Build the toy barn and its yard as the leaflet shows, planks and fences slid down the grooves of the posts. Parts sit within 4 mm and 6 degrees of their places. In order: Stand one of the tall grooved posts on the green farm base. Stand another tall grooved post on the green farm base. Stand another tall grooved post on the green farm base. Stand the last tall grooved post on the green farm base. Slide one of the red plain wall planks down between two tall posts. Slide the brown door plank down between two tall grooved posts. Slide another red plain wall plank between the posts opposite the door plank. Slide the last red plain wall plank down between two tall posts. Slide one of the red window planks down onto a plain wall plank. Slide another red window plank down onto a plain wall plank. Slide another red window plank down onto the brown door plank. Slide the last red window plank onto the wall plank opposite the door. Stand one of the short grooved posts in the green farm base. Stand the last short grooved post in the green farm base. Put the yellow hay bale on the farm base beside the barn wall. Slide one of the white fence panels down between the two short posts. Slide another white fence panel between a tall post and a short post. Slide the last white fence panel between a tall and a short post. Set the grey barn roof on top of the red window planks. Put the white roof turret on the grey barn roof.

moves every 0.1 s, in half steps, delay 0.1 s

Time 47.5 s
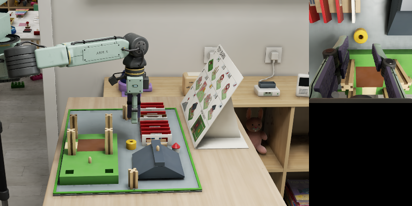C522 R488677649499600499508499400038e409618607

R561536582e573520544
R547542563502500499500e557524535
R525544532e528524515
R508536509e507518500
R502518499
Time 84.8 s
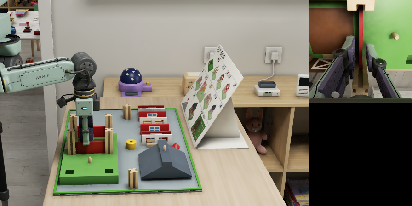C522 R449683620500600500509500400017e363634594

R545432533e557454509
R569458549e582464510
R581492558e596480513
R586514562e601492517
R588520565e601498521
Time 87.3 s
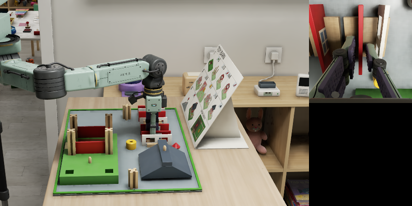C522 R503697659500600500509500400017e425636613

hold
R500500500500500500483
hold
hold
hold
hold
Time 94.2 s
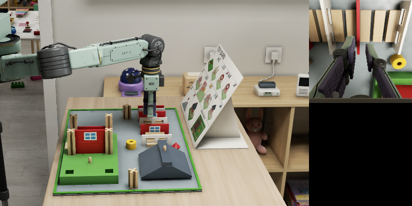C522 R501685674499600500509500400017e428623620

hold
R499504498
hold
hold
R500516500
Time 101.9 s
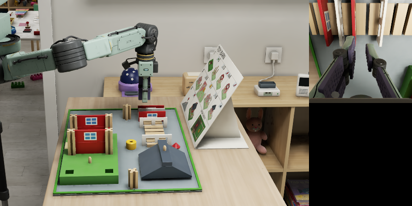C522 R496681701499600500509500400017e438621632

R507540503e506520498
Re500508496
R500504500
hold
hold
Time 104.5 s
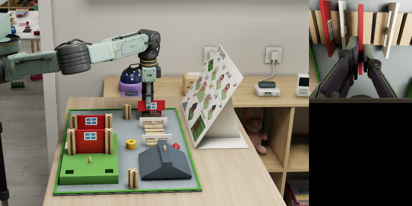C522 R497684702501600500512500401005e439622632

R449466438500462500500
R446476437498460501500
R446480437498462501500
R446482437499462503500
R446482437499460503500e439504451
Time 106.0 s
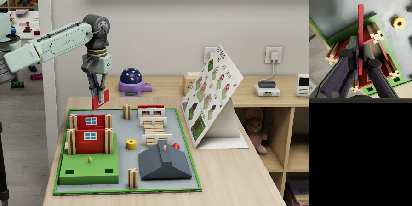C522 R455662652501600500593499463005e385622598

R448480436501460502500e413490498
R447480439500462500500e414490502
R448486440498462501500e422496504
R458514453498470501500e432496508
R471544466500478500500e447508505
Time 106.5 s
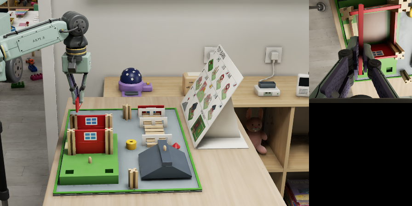C522 R440657636500600501600500498005e361619597

R486554481500488500500e471518499
R496546493e488520496
R500524500e499510498
R500508500
hold
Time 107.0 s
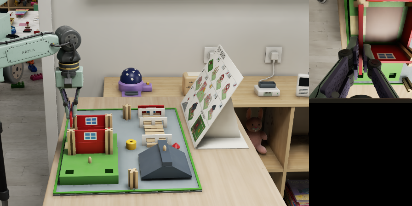C522 R436668631500600501600500509005e354623598

hold
R500506500
R500514500
R500520500
R500526500
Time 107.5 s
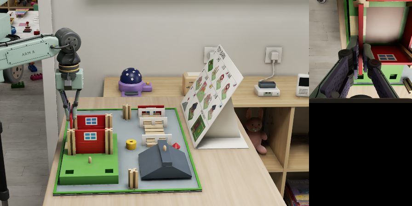C522 R436669631500600501600500509005e353624597

R500538500
R500544500e498516497
R500538500
R500524500
R500512500
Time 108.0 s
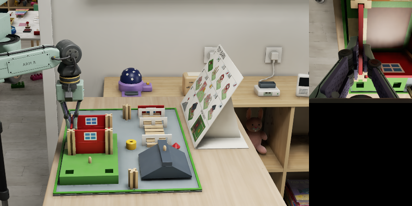C522 R436679631500600501600500509005e353628596

hold
hold
R500504500500500500511
hold
hold
hold
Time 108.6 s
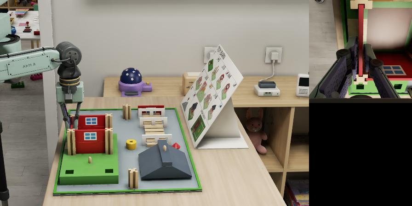C522 R436680631500600501600500509013e353629596

R500498500
hold
R500488500
R500466500
R501442502
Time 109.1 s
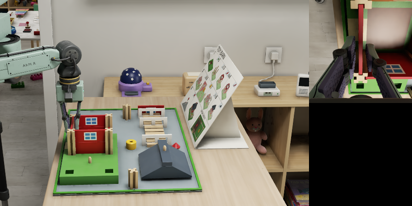C522 R436678631500600501600500509017e353629596

R503424505500502500500e509456511
R516432521498512501500e526446512
R533450548500524500500e548442512
R548478569501534502500e567444512
R551502574501538502500e581472505
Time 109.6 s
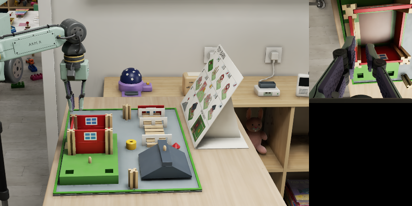C522 R441662638500600500600500496017e359617598

R551514574500538500500e589494503
R551516574500538500500e593508501
R551516574502538499500e595508509
R552518576501538497500e596512513
R552518576499540498500e594510519
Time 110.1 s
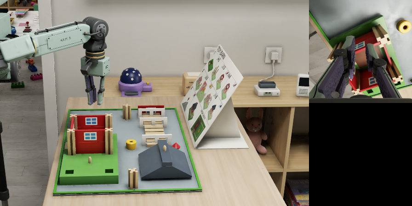C522 R455666658500600500592500461017e383614600

R551518574500538500500e590504526
R551518574502538499500e589514529
R550516575502540499500e586512536
R551516574502540499500e577496544
R552516576500538500500e580504549
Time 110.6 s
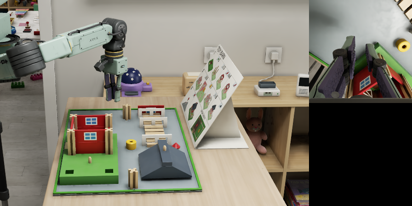C522 R469671678500600500572500431017e409616608

R552516576499538498500e583522549
R551518574501538497500e574514553
R550518575502538499500e563498559
R550516575502538499500
R552516576502540499500
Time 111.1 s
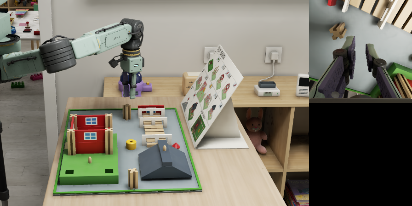C522 R483675699499600500544500410017e429618623

R553516573501540497500
R549526571499536498500e548502569
R545542564500532500500e545514564
R534552547502524499500e533520545
R517552520501512497500
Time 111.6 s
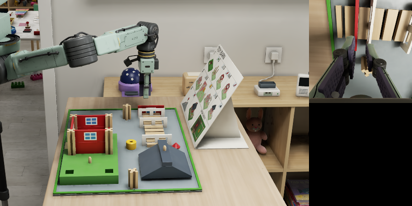C522 R496683717499600500512500401017e444619642

R505538504501504497500
R500516500
R499504498
hold
hold
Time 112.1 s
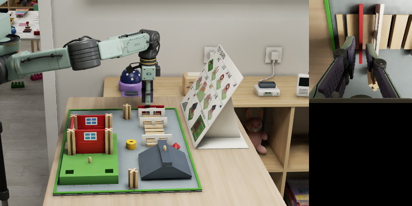C522 R497690719500600500509500400017e447623644

R500516500
R500530500
R502536499
R500532500
R500518500
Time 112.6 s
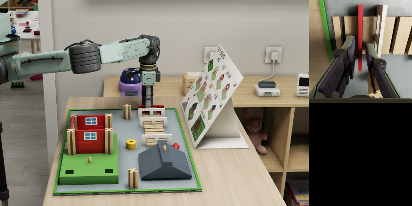C522 R498696719500600500509500400017e447626644

R500506500
R500500500
hold
R500500500500500500483
hold
hold
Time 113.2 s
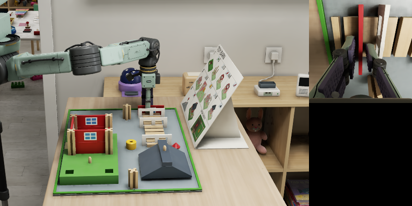C522 R497697719500600500509500400016e448627644

hold
hold
hold
R500496500
R500478500e497484502
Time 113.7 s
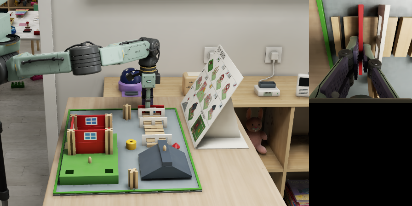C522 R497697719500600500509500400005e448627644

R499454498500502500500e493474500
R495432489500506500500e486466492
R491424475500514500500e478460483
R482440457501526502500e470474464
R476460439501534502500e467498448
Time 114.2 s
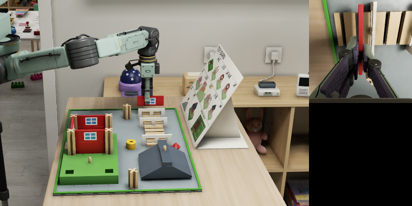C522 R496684716501600500504500400005e444620642

R475474433500538500500e464504442
R473476432498538501500e457490447
R472476433499538503500e453480452
R472478433499538503500e454494449
R473476432500540500500e459512450
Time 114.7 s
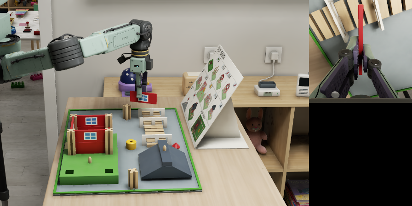C522 R489676699500600500470500405005e433617628

R473478432500540500500e454504453
R473476432498538501500
R473476432499538503500
R475476433501538502500
R473478434500538500500
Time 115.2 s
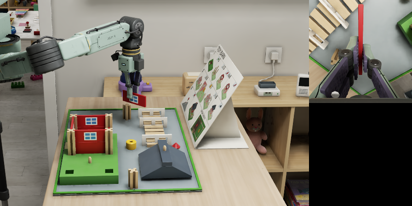C522 R482669681500600500438500422005e420617615

R473476434498538501500e444480474
R475476433498538501500e440478476
R475476433500538500500e441482478
R475476433500538500500e441484481
R472476433501538502500
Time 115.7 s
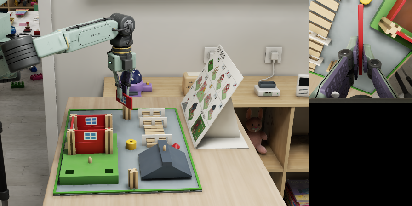C522 R475663663501600500414501448005e404612607

R473478434498538501500e449504480
R475476433498538501500e458516479
R476484435498536501500
R480514446500530500500
R485544465500522500500
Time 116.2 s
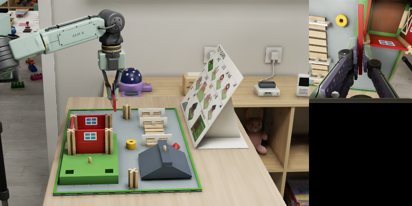C522 R468657645500600500402500481005e390613602

R492552484
R498542494
R500524500
R501508502500500500500
hold
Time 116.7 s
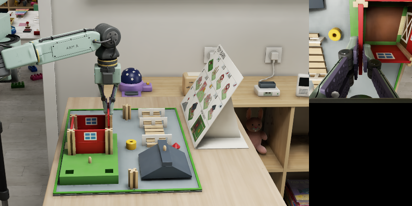C522 R466667640500600500400500491005e386618599

R500500500
hold
R500506500
R500514500
R500520500
R500526500
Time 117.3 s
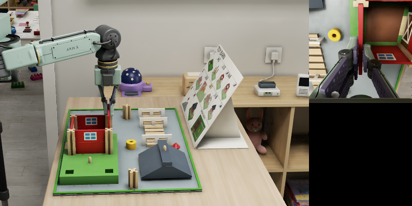C522 R466669640500600500400500491005e386619599

R500536500e501510497
R500544500
R500538500
R500526500
R500512500
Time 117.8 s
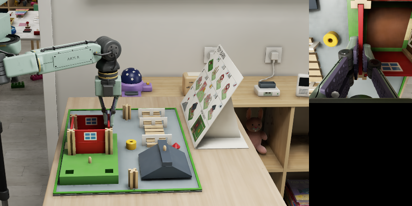C522 R466678640500600500400500491005e386623598

R500504500
hold
hold
R500504500500500500532
hold
hold
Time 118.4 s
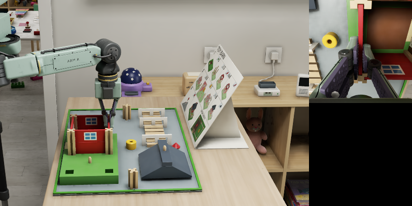C522 R466679640500600500400500491006e386624598

hold
hold
hold
hold
hold
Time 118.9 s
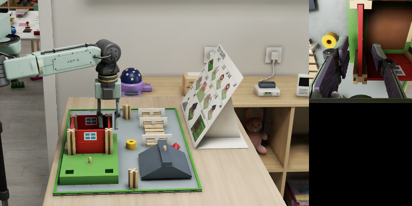C522 R466680640500600500400500491038e386624598

R501486502
R500462504
R504446526500494500500
R510442557500486500500e536466520
R514460586498478501500e554468525
